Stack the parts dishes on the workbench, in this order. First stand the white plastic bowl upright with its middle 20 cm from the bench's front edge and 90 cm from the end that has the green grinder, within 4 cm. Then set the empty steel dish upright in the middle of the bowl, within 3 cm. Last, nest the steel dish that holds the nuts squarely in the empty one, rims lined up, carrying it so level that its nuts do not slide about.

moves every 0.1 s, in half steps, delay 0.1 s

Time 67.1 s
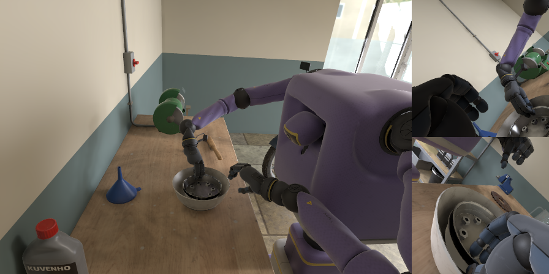C525 R500648463504599487530486405009t517528605i526553606m507553606e547582523 L532618410453574548552567447034t517485605i526436606m507436606e588595305

Rt500504500i500496500m500496500
Rt500504500i500496500m500496500
Rt500504500i500496500m500496500
Rt499500500i500501500m500496500
Rt500501500i500499500m500499500
Rt501513495i500493496m500496498
Rt503525489i500485492m500492496
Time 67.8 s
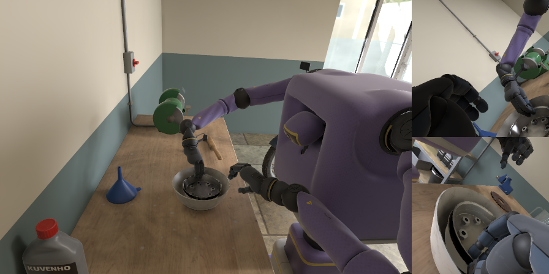C525 R500648463504599487530486405000t517532606i526548606m507548606e547582524 L532618410453574548552567447034t517485605i526436606m507436606e588595305

Rt504532482i500480487m500489494
hold
R504496498498498500500t504529484i500480488m500489495
R504496496496498500500t504529484
R506494494496500500500
R506496494
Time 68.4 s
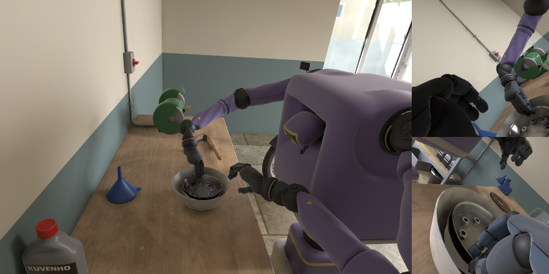C525 R500648463504599485530485406000t517534605i526547606m507547606e547582523 L532618410453574548552567447034t517485605i526436606m507436606e588595305

R506496494498498500500
R504498494498498500500
R504498494
R504498496
R504498498500500500500
